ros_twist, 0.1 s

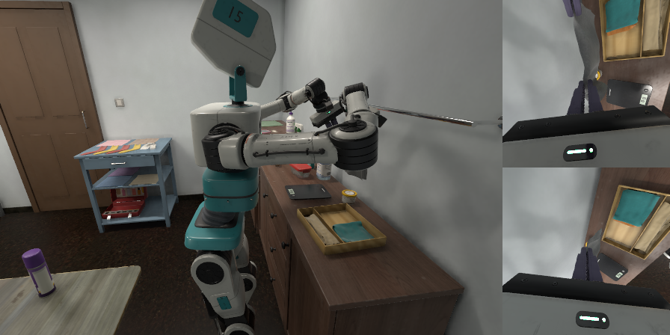R 522 35 331, 37 45 -81, -84 -21 -50, 3. L 484 185 330, 49 9 -87, -84 -21 -50, 9. Base. Camera 157 -825 588, -5 94 -35, 100 5 -2

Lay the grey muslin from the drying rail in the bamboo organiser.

right_twist: {linear: {x: 0.000, y: 0.000, z: 0.000}, angular: {x: 0.00, y: 0.00, z: 0.00}}
right_gripper: {position: 0.000}
left_twist: {linear: {x: 0.000, y: 0.007, z: -0.001}, angular: {x: 0.00, y: 0.00, z: 0.00}}
left_gripper: {position: 0.000}
cmd_vel: {linear: {x: 0.000, y: 0.000}, angular: {z: -0.22}}
